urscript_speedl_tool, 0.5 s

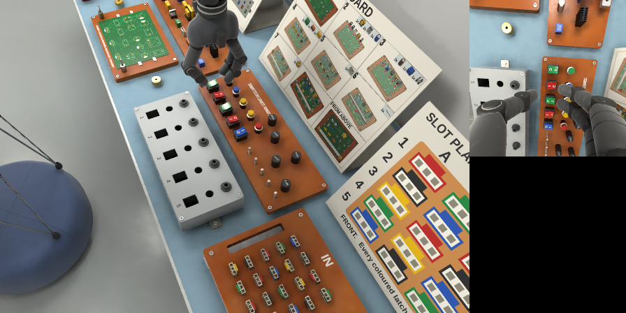R -43 671 684, -1 100 0, 91 1 42, 36, tips 0 -30 176, 15 28 178, -15 28 178. Base. Camera 779, 1 83 56, 100 -1 0

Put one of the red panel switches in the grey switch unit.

speedl(in_tool([-0.001, 0.000, 0.050, 0.00, 0.00, 0.00]), a=5)
rq_move(195)
set_thumb([0.000, 0.000, 0.000])
set_index([0.000, 0.000, 0.000])
set_middle([0.000, 0.000, 0.000])
set_base([0.000, 0.000, 0.000])
